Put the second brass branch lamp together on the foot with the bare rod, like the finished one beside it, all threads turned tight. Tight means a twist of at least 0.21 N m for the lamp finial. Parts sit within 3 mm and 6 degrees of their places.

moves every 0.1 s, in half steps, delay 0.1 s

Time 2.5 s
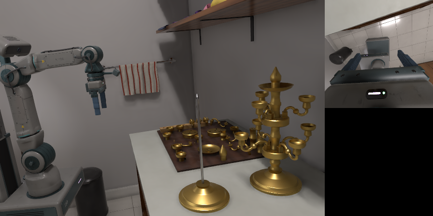C513 R429560515500600500501500400110e343512524

hold
B501500497
B504500488
B508500474
B512500459
R501500498 B515499447
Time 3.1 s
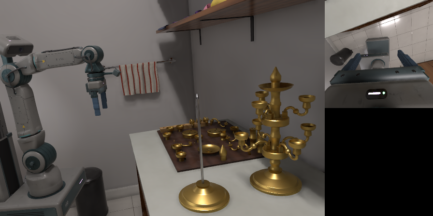C513 R431560511500600500497500400110e344512523

B518499437
R499500498 B520499429
B522498424
R499500498 B524498419
B525498417
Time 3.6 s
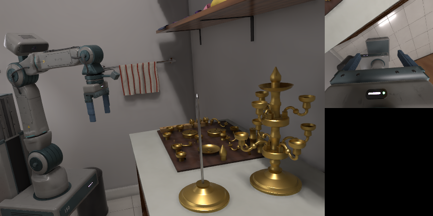C513 R435560487500600500474500404110e353512520

B524498418
B523498420
B522498426
B520498434
B517499444
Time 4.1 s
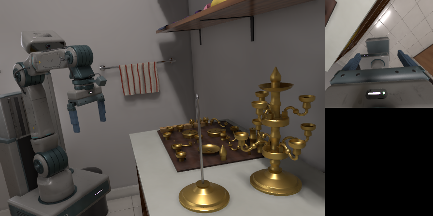C513 R433560458500600500448500415110e363512513

B513499454
R500500503 B510499466
B506499478
hold
R502500501 B502499505
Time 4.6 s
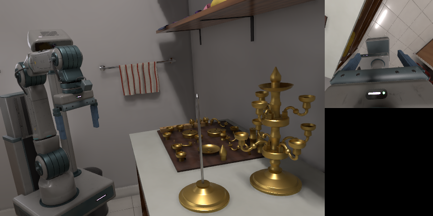C513 R429560446500600500437500422110e368512508

B504499517
B508500529
R502500501 B511500541
B513500551
B516500560
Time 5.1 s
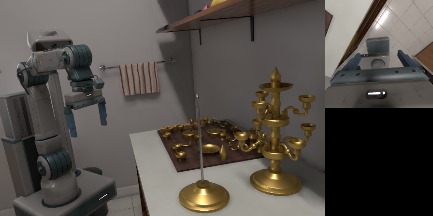C513 R439560451500600500445500416110e372512506

B518501569
B520501576
R501500502 B521501583
B522501586
B523502590
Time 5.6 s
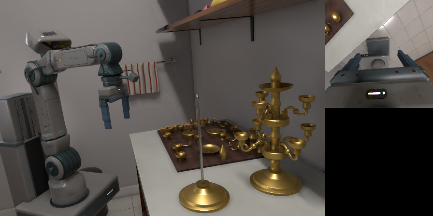C513 R461560467500600500468500405110e382512504

B523502591
B523502590
B523502587
B522502583
B520502577
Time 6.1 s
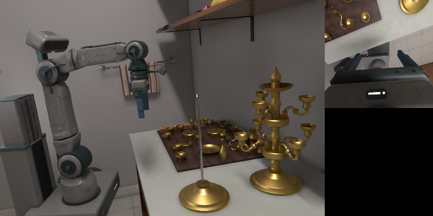C513 R478560490500600500495500400110e391512505

B518502569
B516501560
R500500498 B514501550
B511501540
B508501529
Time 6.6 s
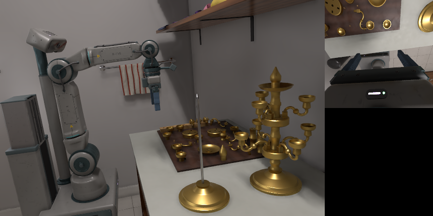C513 R488560513500600500518500402110e401512507

B505501517
R500500498
hold
hold
hold
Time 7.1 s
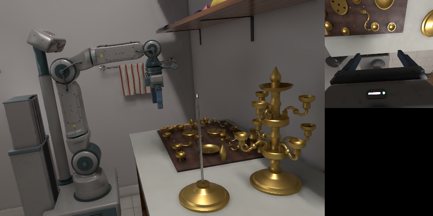C513 R489560516500600500521500402110e402512508

hold
B500500500
R500496500
R500488500e500488500
R500476500e500474500
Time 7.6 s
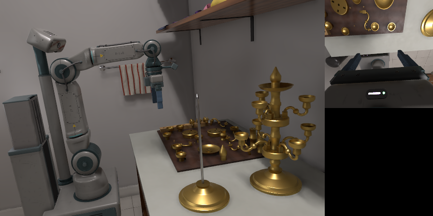C513 R489559516499600500521500402110e402512508

R500464500e500462500
R500456500e500458500
R500446500e502456500
R500446500e502456500
R500452500e500456500
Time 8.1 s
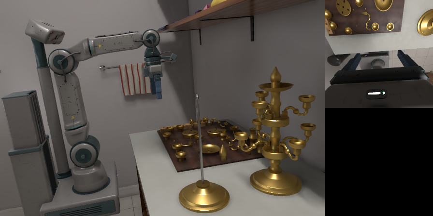C513 R489547516500600500521500402110e403501508

R500458500e500456500
R500458500e500456500
R500456500e500456500
R500458500e500456500
R500458500e500456500
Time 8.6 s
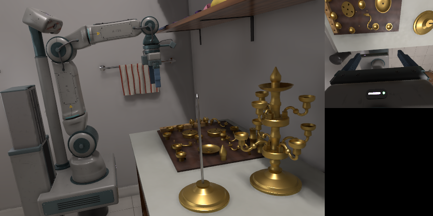C513 R489536516500600500521500402110e403490508

R500456500e500456500
R500456500e500456500
R500458500e500456500
R500456498e500456500
R500456498e500456500
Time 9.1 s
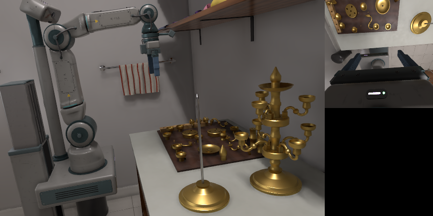C513 R489526516500600500521500402110e403481508

R500456500e500456500
R500458500e500456500
R500456500e500456500
R500458500e500456500
R500462500e498456500
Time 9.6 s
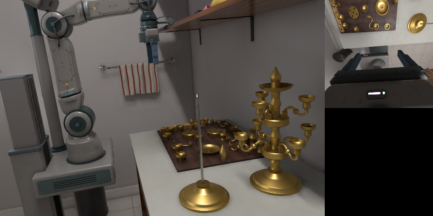C513 R489513516500600500521500402110e403468508

R500472500e498460500
R500484500e498476500
hold
hold
R520520510498504498460
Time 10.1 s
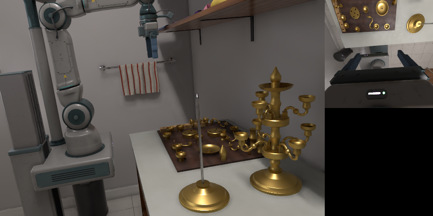C513 R489510516500600500521500402110e402462508

R542544520494510494460
R564566532490518488460
R574574536488526480480
R578578536486536472500
R582576536484544466500
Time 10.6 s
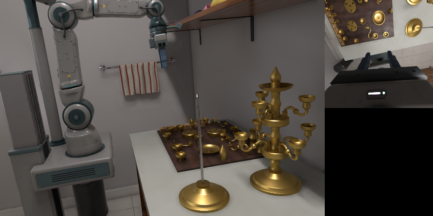C513 R504526523511599490502490401050e412462510

R580572534484550460500
R576568532486552454500
R576566532488550452500
R578568534490546450500
R582572538494540452500
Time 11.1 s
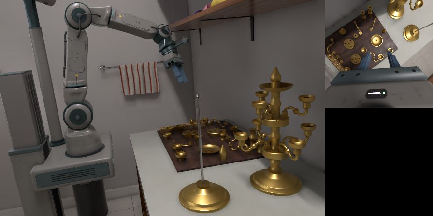C513 R521542531535589470459486410050e422463514

R580574538498532458500
R580574538500524466500
R578576540500518474500
R578578540498510486500
R576580542500504494500
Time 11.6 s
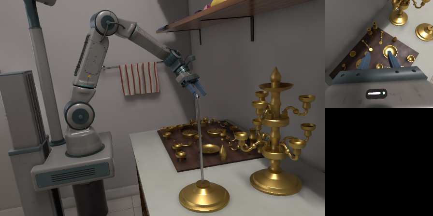C513 R543563542551575458437499422050e448473528

R574582540
R572582538500500498500
R570584538
R564588536
R546584524
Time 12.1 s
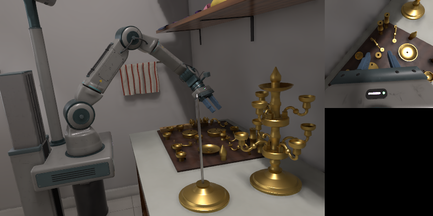C513 R559582551551575457436500423050e465487538

R526570512
R510542504
hold
hold
hold
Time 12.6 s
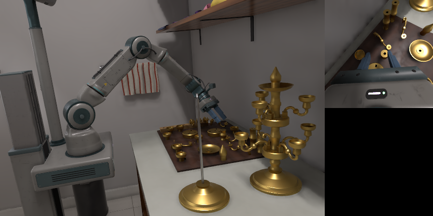C513 R564594553551574457436500423050e473497544

hold
R500518488
R498538476
R498554470
R500554474e518522500
R504554480e522526502
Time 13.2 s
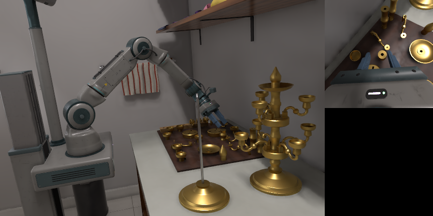C513 R564601550551574458436500423050e475499544

R508552484e522530506
R508544490e518528508
R506532496
R502514498
R500506498
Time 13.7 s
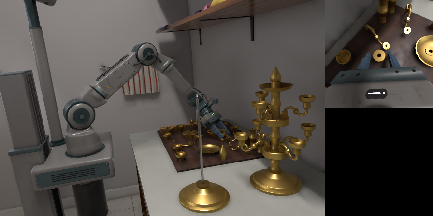C513 R565612546551575457436500423050e479506545

R500500500
hold
R500500500500500500460
R500500500500500500460
R500500500500500500464
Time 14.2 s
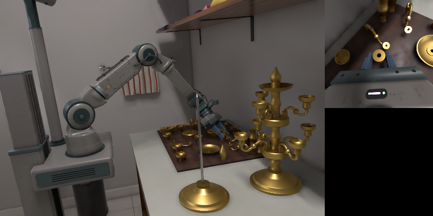C513 R565613546551575457436500423032e479506545

hold
R500494500
R500470500
R500440494
R502416474
R506406450
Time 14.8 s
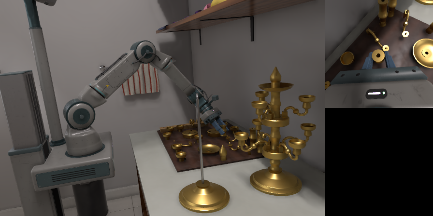C513 R565606546551575458437500423032e478503544

R510410432
R512416420
R514424414
R514428410e480462440
R514432410e480466442
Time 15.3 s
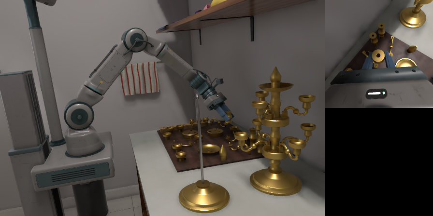C513 R569583525551575458436500423032e470488528

R512432410e480470446
R512432410e478474450
R510432408500502500500e480478450
R506432408500506500500
R498432408500508500500
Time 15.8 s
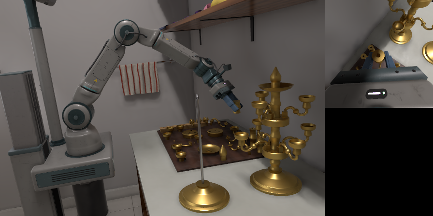C513 R572566502551575457435500424032e465481515

R486434408500510500500
R476434408500514500500
R466436410500518500500
R456438414500520500500
R446440418502522500500
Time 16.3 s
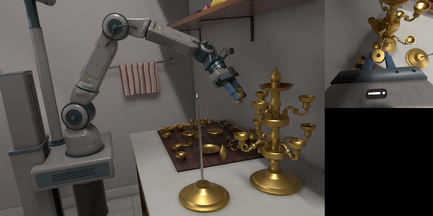C513 R565550479545575451426500433032e456475507

R436444420500524500500
R428446424500526500500
R424448428500526500500
R420450428500524498500
R420452430498522498500
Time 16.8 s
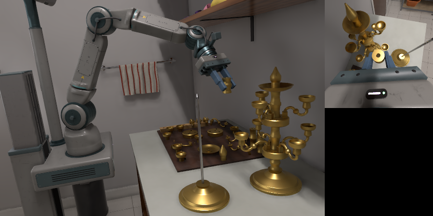C513 R549537461535575444414501448032e446470505

R420454428498520500500
R424454426498516500500
R426460422500512500500
R430468420500510498500
R444486426500508500500
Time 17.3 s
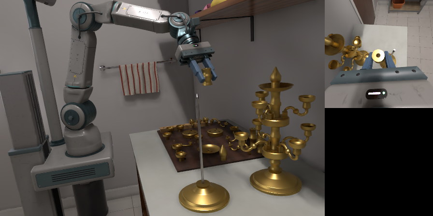C513 R530527442527574439408502461032e433466503

R462500436498506500500
R482504462
R492502486
hold
hold
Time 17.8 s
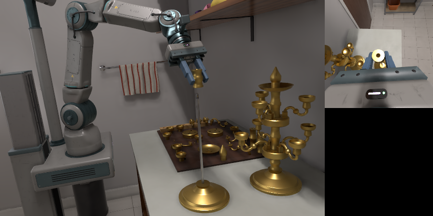C513 R523526431525574437407502464032e429465502

R498508502
R494516504500500502500
R494518504
R498516502
R500520500
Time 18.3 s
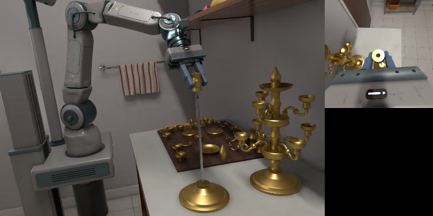C513 R522530432524574437407501464032e429465502

R500522500
R500524500
R500526500
R500518500
hold
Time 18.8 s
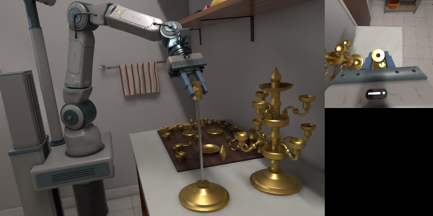C513 R522536432524574437407500464032e431465502

R500498502
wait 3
R500528500
R500560500
R502586500
R502592500e534512486
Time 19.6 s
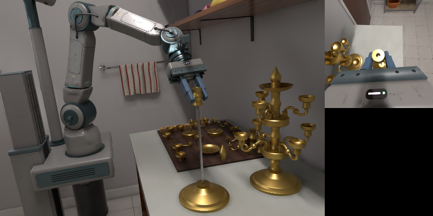C513 R522541432524574437407501464032e433466501

R502598500
R502600500
R502598502
R502596500
R504598500
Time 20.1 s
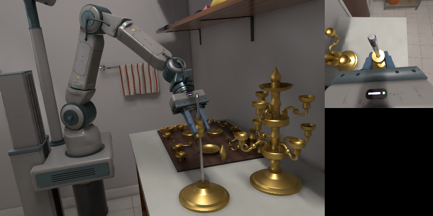C513 R522566432524574437407501464030e444470499

R504598500
R504598502
R504596502500498498500e572544504
R504586502
R504574502
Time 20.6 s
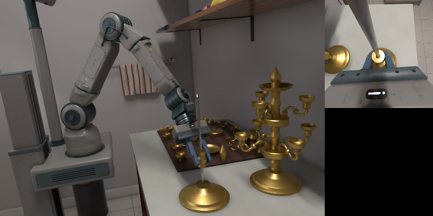C513 R522593432525574438407501464030e464481499

R504554502
R504534502
R504514502
hold
hold
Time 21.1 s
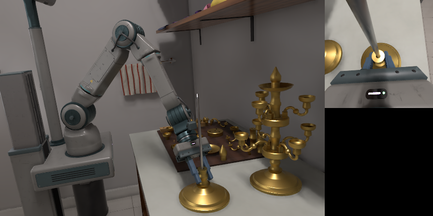C513 R522603432525574438407501464030e470486499

R496500498
R486500494
R478500490
R470500488
R464500486
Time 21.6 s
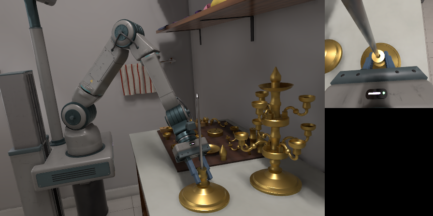C513 R520603432526574438407502463030e469485497

R462500484
R474500486
R482500488
R488500490498504502500
hold
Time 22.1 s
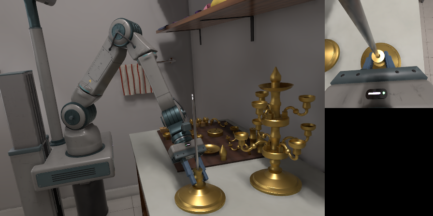C513 R518603431526575439407502463030e468484496

hold
R490500492
R492500492498502502540
R492500492498502502540
R496500494500502500540
